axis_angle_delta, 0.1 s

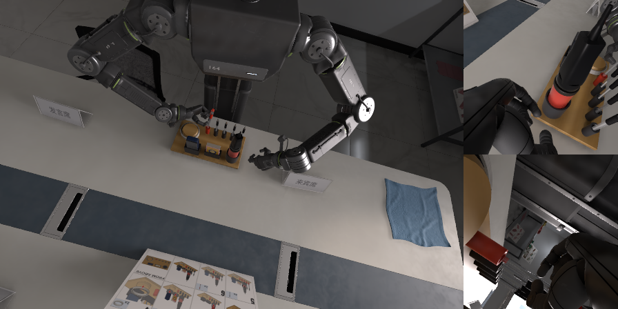R 120 -61 112, 42 88 -23, -91 42 -2, 0, tips 15 29 90, 16 46 91, 6 36 57, -9 35 51, -18 34 46. L 260 142 151, -69 -13 -71, -51 78 36, 11, tips 14 -23 90, 15 -56 91, 5 -36 62, -8 -33 56, -17 -33 50. Base. Camera 623 -45 935, -40 10 -91, -7 99 14

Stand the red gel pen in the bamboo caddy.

right position: 0.0 0.0 -0.4; rotation: -0.47 0.88 -0.03 0.1; thumb: 0.0 0.3 -0.1; index: 0.0 -0.2 -0.1; middle: 0.0 0.0 0.0; ring: 0.0 0.0 0.0; little: 0.0 0.0 0.0
left position: 0.0 0.0 0.0; gripper: 1.1; thumb: 0.0 0.0 0.0; index: 0.0 0.0 0.0; middle: 0.0 0.0 0.0; ring: 0.0 0.0 0.0; little: 0.0 0.0 0.0
base: 0.0 0.0 0.0
